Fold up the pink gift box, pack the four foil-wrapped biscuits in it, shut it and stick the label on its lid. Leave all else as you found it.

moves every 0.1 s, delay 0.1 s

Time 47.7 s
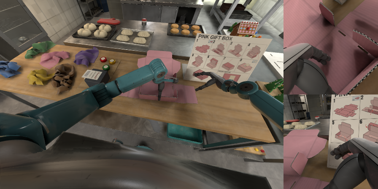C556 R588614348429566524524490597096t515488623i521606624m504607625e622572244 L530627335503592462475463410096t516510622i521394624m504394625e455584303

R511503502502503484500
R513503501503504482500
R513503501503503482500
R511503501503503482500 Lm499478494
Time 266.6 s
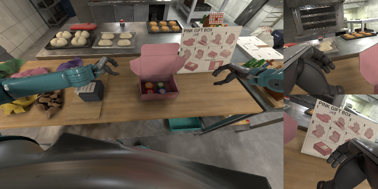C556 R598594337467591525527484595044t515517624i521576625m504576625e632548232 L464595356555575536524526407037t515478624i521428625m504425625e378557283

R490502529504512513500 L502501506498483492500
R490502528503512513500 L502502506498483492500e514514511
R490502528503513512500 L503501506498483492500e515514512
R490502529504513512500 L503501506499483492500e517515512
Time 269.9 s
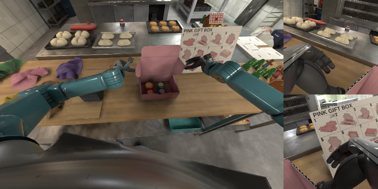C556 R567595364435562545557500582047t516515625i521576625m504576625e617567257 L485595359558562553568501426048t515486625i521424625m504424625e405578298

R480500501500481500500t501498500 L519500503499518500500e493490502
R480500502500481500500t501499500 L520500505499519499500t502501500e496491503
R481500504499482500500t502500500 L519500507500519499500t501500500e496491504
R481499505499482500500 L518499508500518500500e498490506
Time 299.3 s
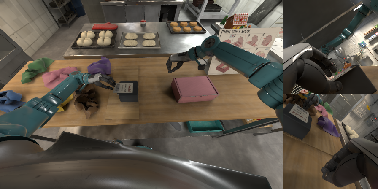C556 R544602361484598507411483541000t514539623i522548625m504549625e597551283 L456614339581556481443582499022t515472625i521435625m504435625e401586286

L513501497
L508500499
L504500499
hold
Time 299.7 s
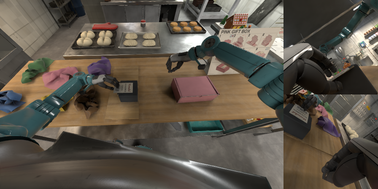C556 R544602361484598507411483541000t514539623i522548625m504549625e597551283 L461615338581556481443582499022t515472625i521435625m504435625e402588285

L500501500
Le498497502
hold
hold
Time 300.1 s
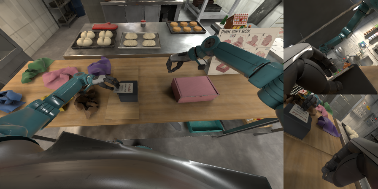C556 R544602361484598507411483541000t514539623i522548625m504549625e597551283 L461615338581556481443582499022t515472625i521435625m504435625e402588285

hold
Lt500494500i500504500m500505500
hold
Lt500494500m500505500
Lt500494500i500504501m500505500
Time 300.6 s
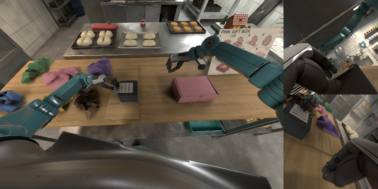C556 R544602361484598507411483541000t514539623i522548625m504549625e597551283 L461615338581556481443582499013t515467625i521438625m504439625e401588285

Lt500495500m500505500
Rt501502499 Lt500494500i500505500m500505500
Lt500499499i500507499m500501499
Li500507499
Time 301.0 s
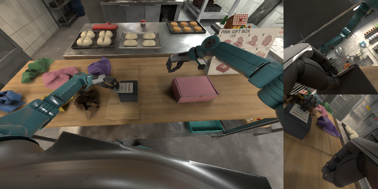C556 R544602361484598507411483541000t514539623i522548625m504549625e597551283 L461615338581556481443582499005t515462625i521443626m504442627e401588285

Lt500497499i500503500m500503499
Lt501485496i499506497m500506498
Lt502473490i499513494m500510497
Lt504468485i498519490m500513494
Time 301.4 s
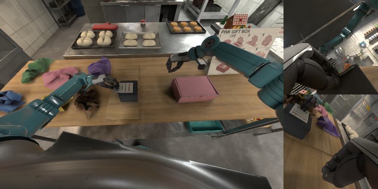C556 R544602361484598507411483541000t514539623i522548625m504549625e597551283 L461615338581556481443582499000t516458624i521445626m504442626e401588285

L501500500t503474487i498521489m501514493
L501497500
L501490499
L502483499
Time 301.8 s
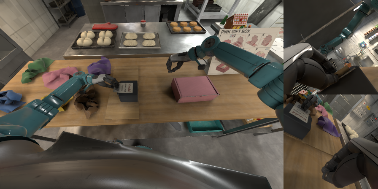C556 R544602361484598507411483541000t514539623i522548625m504549625e597551283 L461613338581556481443582499000t515455623i521446625m505445625e401587285

L504474499
Rt501503499 L506467499
L509461499
L510456498e487487500
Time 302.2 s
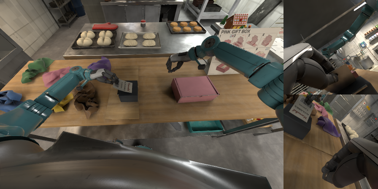C556 R544602361484598507411483541000t514539623i522548625m504549625e597551283 L464602338580556481442582499000t515455623i521446625m505445625e397585283

L512461499500497502500
L515473501500490505500
L518483502500484507500
L519487503501482509500
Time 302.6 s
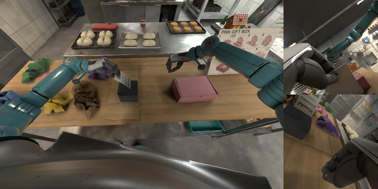C556 R544602361484598507411483541000t514539623i522548625m504549625e597551283 L469588338579561488438578494000t515455623i521446625m506445625e391580282

L520489503501482509500
L520490504500482508500
L520492504500482507500
L521494504500482507500
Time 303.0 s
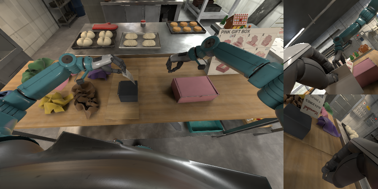C556 R544602361484598507411483541000t514539623i522548625m504549625e597551283 L478584340570571508432570477000t515455623i521446625m506445625e384574278

L519495504499483506500
L514496503500487503500
L510498502500490502500
L510499501500492502500
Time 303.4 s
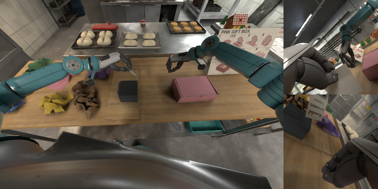C556 R544602361484598507411483541000t514539623i522548625m504549625e597551283 L484582342562576521434565462000t515455623i521446625m506445625e380564282

L511498501499492502500
Ri500502500 L516500501499489502500
L518500504500484502500t504477489i499521490
L520499506501481501500
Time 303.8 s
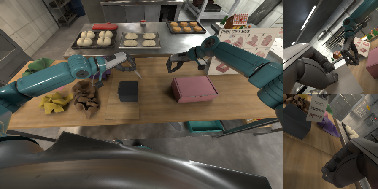C556 R544602361484598507411483541000t514539623i522548625m504549625e597551283 L490582342556578529438562453000t515455623i521446625m506445625e383567284

L521499507501479500500
L521501506502479499500
L521502505503480498500
L522503504504481497500
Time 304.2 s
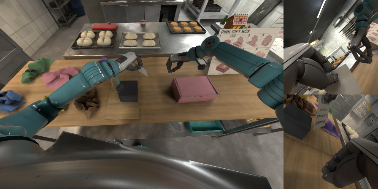C556 R544602361484598507411483541000t514539623i522548625m504549625e597551283 L498582345546577545454564438000t515455623i520446625m506445625e401588284

L522504504505481497500
L522506504506481497500
L522506503507481497500e552524481
L522506503507482497500e548517482
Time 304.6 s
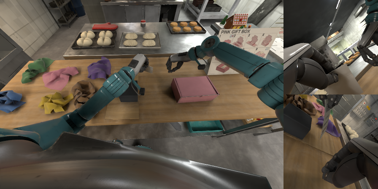C556 R544602361484598507411483541000t514539623i522548625m504549625e597551283 L507583348535571561476570433000t515455623i520446625m506445625e423603278

L521506503507483497500e540509489
L515504502506489498500e524503496
L506501501503495499500e509501500
L500500500501499500500
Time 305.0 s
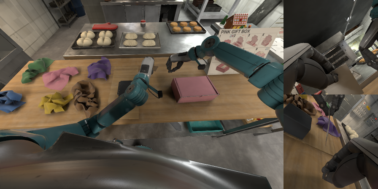C556 R544602361484598507411483541000t514539623i522548625m504549625e597551283 L513585349525563573492577436000t515455623i520446625m506445625e439607273

hold
hold
B500498500
B500491502
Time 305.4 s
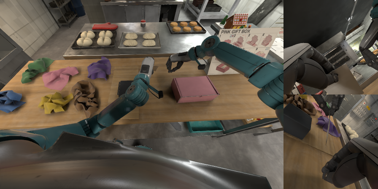C556 R544602361484598507411483541000t514539623i522548625m504549625e597551283 L513584349524563574492577436000t515455623i520446625m506445625e440607273

L501500500 B500481505
B501470507
Rt500502499 B501460509
Ri500503500 B501452512
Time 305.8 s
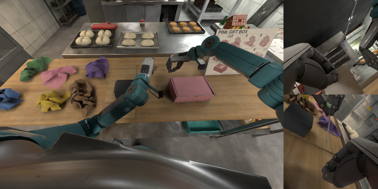C556 R545602361484599507411483541000t514539623i522548625m504549625e596551283 L514584349525563574492577437000t515455623i520446625m506445625e438607274

B501445514
B501440515
B501437515
B501435516
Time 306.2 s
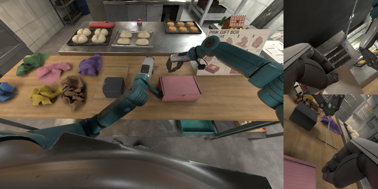C556 R544602361484598507411483541000t513539623i521548625m504549625e594551283 L514584349525563574492577437000t515455623i520446625m506445625e436607274

B502436516
B502438515
Ri501502500 B501443514
B501449513
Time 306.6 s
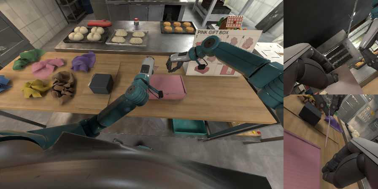C556 R544602361484598507411483541000t513539623i521548625m504549625e594551283 L513585349524563574492577436000t515455623i520446625m506445625e436607274

B501457511
Rt501503500 Lt505478489i499521489 B500465508
B500475506
B500486503
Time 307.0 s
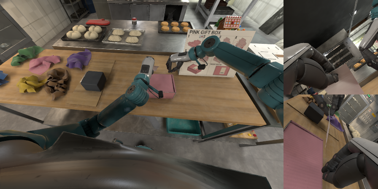C556 R544602361484598507411482541000t513539623i522547625m504549625e596551283 L513585349524563574492577436000t516455623i521446625m506445625e438607273

Rt501503499
hold
hold
hold
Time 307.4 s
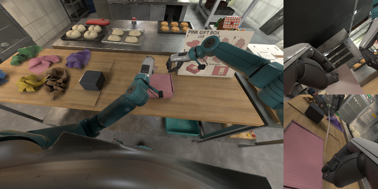C556 R544602361484598507411483541000t514539623i522547625m504549625e598551283 L514585349524563574492577436000t516455623i521446625m506445625e440607273

hold
hold
hold
L506504501502500499500e499498505
L513508503504501499500e499496509
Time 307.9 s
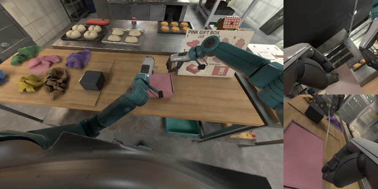C556 R544602361484598507411483541000t514539623i522547625m504549625e597551283 L514585349524563574492577436000t516455623i521446625m506445625e440607273

R497500503 L517510504505501499500e503497506
R494500505500499500500 L518512505505501498500
R493500506 L522520506506501497500
R493502505500499500500 L524528505507501497500
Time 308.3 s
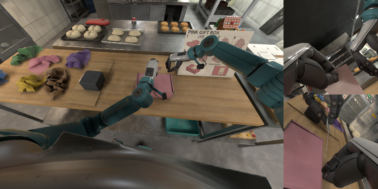C556 R543602362484598507410483541000t514539623i522547625m504549625e596551284 L520588351526558577494581442000t516455623i521446625m506445625e441607275

R490505504 L517526498
R485509503 L506520491
R482511501 L499516488
R481512500 L498516487
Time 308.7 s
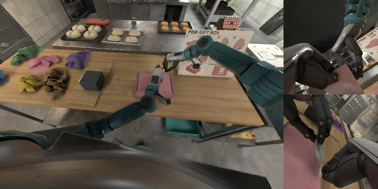C556 R539604364484598507410482540000t514539623i522548625m504549625e591552286 L527598350529552581495585447000t516455623i521446625m506445625e445608271

R482512500 L499516488e495503494
R483511500 L500516489
R487510500 L499515492
R489508499 L499515493
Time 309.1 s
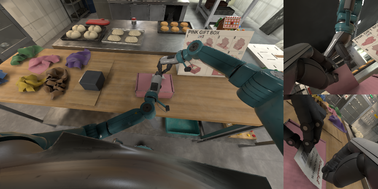C556 R531609364484598507410483540000t514539623i522548625m504549625e586555288 L526605345529552580495585447000t516455623i521446625m506445625e443609268

R494508498 L499514495
R496508499 L500511496
R498507499 L500509498
R499507499 L500507498
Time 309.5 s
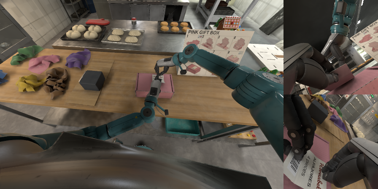C556 R528612363484598507410483540000t514539623i522548625m504549625e584557288 L526610343529552580495585447000t516455623i521446625m506445625e442610266

R501509499 L500504499
R501509500 L500503499
R500509500t501507498i500500499m500498499
R500509500t502517493i499492496m500495497
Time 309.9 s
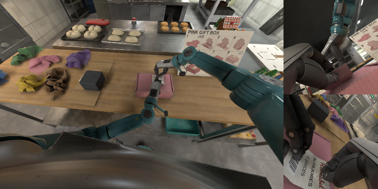C556 R528615363484598508410482540000t514540623i522548625m504549625e584558288 L526612343529552581495585447000t516455623i521446625m506446625e442610266

Rt503527486i498485491m501491494
R499509500
hold
Rt504524488i500484491 Lt504479490i498522488
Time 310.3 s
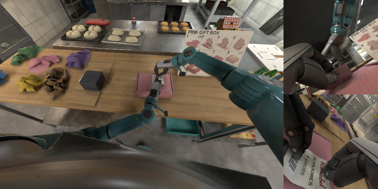C556 R528615364484598508410482540000t514544621i520549625m506547623e584559288 L526613343529552580495585447000t516455623i521446625m506446625e442610265

Ri501483491m498493496
Rt504525488i500482491 Lt502489496i499511495m499505498
L500499500t500499500i499500500m500499500
Rt505524489 L500499499t500501500i500499500
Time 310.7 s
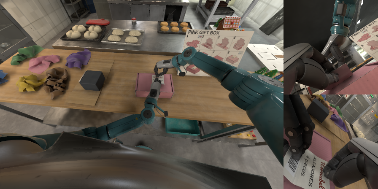C556 R528615364484598508410482540000t513545621i519549624m504548623e584559288 L526613343529552580495585447000t516456623i521446625m505446625e442610265

Ri499482491 L500499497t500501500i500499500m501498500
L500498493t500502500i500498500m500498500
Rt506524489i498481491 L499498487t500502500i500497500m500497500
L499497480t501510500i500493500m500493500
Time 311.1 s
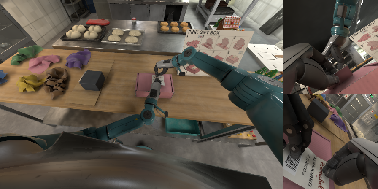C556 R528615363483598508410482540000t513546621i521549625m504548623e584559288 L526612341528552580495584447000t515459624i521444625m506443625e442610264

L500496475t501511499m499495500
R503504499 L495494477t502510499
R505496496m501491496e509493499 L485493487t502508499m499499500
R505493491 L477493497501500500500i500499500
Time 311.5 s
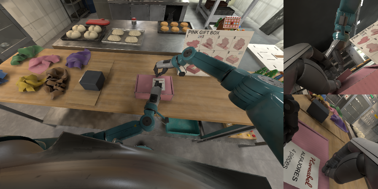C556 R528615363484598508410482540000t513548622i522548625m504550624e584559288 L525611333529552580495585447018t515470624i521438625m505437625e440612259

R502494485t506522488 L475493500t500503500
R500501483t506520490i497484492m502492496 L475493500t500500501e475497501
R499507488 L475493500t499499501
R499510495 L475494500t499498501
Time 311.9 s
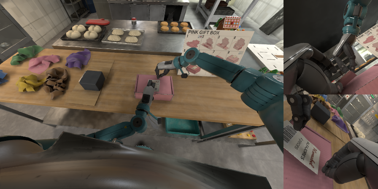C556 R529613358484598508410483540000t513548622i522548625m503549625e591556285 L515608332529552581495585447023t516475624i521437625m504437625e429611258

R500509499t505521489i497484491 L475494500t499497500
R501503497t505522488i496483491m501492495 L475493500t500497500
R501496494t504516491i498487493m500494497 L475493500t500497500
R500492490t503508496i500492497m500497499 L475493500
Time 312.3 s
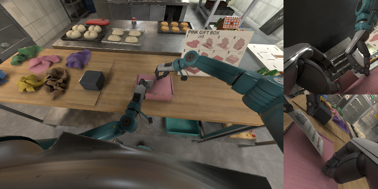C556 R528615356484598508410482540000t513548622i521549625m504549624e592557285 L504605332529552581495585447020t515472624i521437625m504437625e419609257

R499493484t502500499i502497499m500499500 L475493500t500498500
R499501484t502496501i504500501m501501501 L475493500e475489500
R499509489 L475494500e475487501
R500511495t500496500 L475494500t499499500
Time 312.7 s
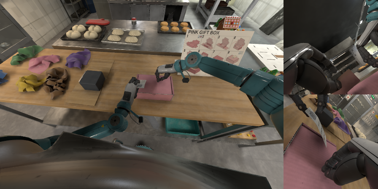C556 R528613351484598508410483540000t513546622i523550625m503550625e597556282 L493602332529552581495585447018t515469624i521437625m504437625e409605256

R500508498t500497500 L475493500
R501503497 L481494500t499500500
R501496494 L491498500
R500492489e509489497 L498500500
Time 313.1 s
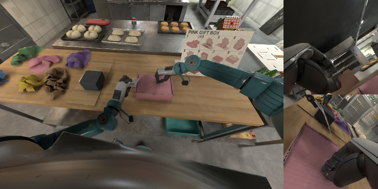C556 R528615349484598508410482540000t513543621i523550626m503550625e598557281 L484599332529552581495585447017t515469624i521437625m504437625e399600256

R499493484 Lt500501500
R499501483
R499508489t501500501i500499500
R500510495 Lt501501500
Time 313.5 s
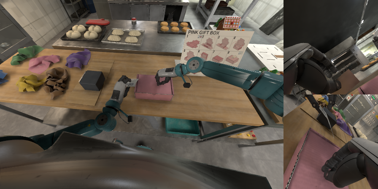C556 R528614343484598508410482540000t513543622i523550626m503551626e602554279 L483599332529552581495585447018t514469624i521437625m504437625e398599255

R500509498m500499499
R501507499i499499500
Rt501505498i499496498m501498499
Rt503516493i498488494m501494497
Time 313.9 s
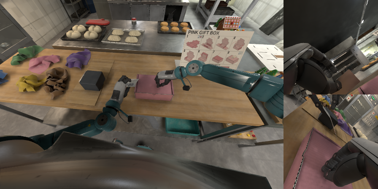C556 R527616342484598508410482540000t513543622i523550626m503550625e603555279 L483599332529551581495585448019t515470624i521437625m504437625e399599256

Rt505526487i497482490m501490495 Lt500499500
Ri496484491
Rt505521490i496487493m502491496
Ri498486493m503491496
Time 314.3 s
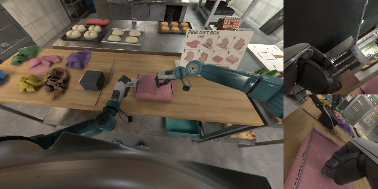C556 R527616342484598508410482540000t512550620i521545623m502550624e603555279 L483599332529551581495585448018t515470624i521437625m504437625e399599256

hold
Rt506520490i498485492
R501506499 L500500501
Rt505517491i499487494m501491496 L499501502
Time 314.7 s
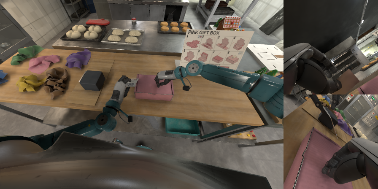C556 R527616342484598508410482540000t513550621i521546624m503550624e603555279 L483599332529552581495585448018t515469624i521437625m504437625e399599255

Rt503509495i500492497m501494498
Rt502502498i502497499m501497499
Rt501494501i502502501m502500501
Rt499493501i500504501m501500501
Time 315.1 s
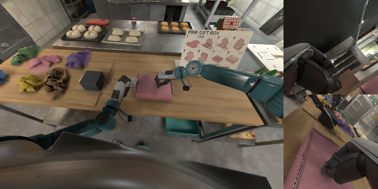C556 R527616342484598508410482540000t513550620i524545624m503550624e603555279 L483599332529551581495585448018t515469624i521437625m504437625e398599256

Ri500503501
hold
R501502498i501503501m500501501
R501497498t499496501i501504501m499501501 Lt499500501
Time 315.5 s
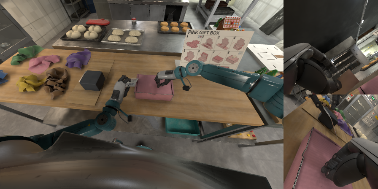C556 R527616343484598508410482540000t513546620i523547625m503550624e603555279 L483599332529552581495585448018t515469624i521437625m504437625e398599256

R503489503499501500500 L503497502498499502500
R505482510499502500500t499495501 L507492504495499504500
R511480517500502500500i502504502m500501501 L518491507493498505500
R517481522t499495501i502505502 L531491510492498506500t500500499
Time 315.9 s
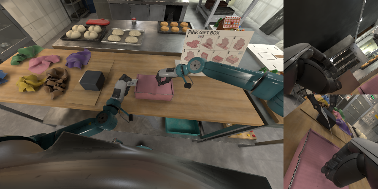C556 R529612344484598507411483541000t512546620i523546624m503550625e603553279 L484598333526555579493583445018t515470625i521437625m504437625e400600257

R522484524e496494504 L542493512492499506500e550517528
R524486524i500501500 L548494514493499506500e557513530
R520490523t500510496i498492497m500496498 L551496516494499505500e561508528
R514494519t501521490i496484493m501492496 L552498517494499505500t501501500e560502524
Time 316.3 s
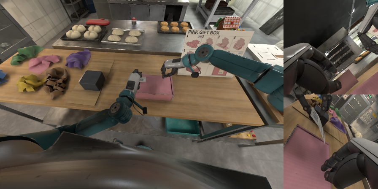C556 R537604353484598508411482542000t512542621i525551626m503551626e602550280 L500595337519565573488576436018t515470624i521437625m504437625e420607267

R508497513t502524488i497484492m501491495 L548501515495500503500e552498518
R503499507t501514493i501490496m501494497 L542504513498500501500e542496512
R498502503t503507497i505498500m502496498 L532508510
R493504502t501498500i504504502m502498499 L521512506
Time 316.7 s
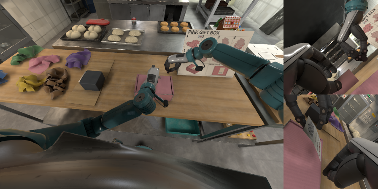C556 R541603359484598507411482542000t509547619i520543623m501551626e598551283 L520596344515571569485571431019t515470624i521437625m504437625e443606275

R487507501t499494502i500508503m502499500 L510514501t500499500
R482510501t499495501 L503514497
R480512502 L499514494
R480512501i499500500m500499499 L499514493
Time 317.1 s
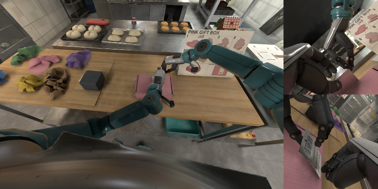C556 R536605360484598508411482542000t511543620i523549625m503551626e595552284 L526601344515570570485571431018t516470624i521437625m504437625e447607274

R483512500t499505498i499496498m500497498 L499513493
R487512499t501516493i498488494m501493496 L499512494t499500500
R491511499t501517493i498489494 L499512496
R494509499t500507498i498498499m501496498 L500511497
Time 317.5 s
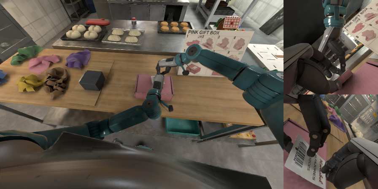C556 R529610360484598507411482542000t510545619i523544623m503551626e590555286 L525606342515570570485571431018t515470624i521437625m504437625e446608271

R497508499t499498501i499507503m501498499 L500509498
R499508499t499495502i499508504m501498499 L500507498
R499508500 L500506499
R499508500t500497501i500502501m500498499 L500504499
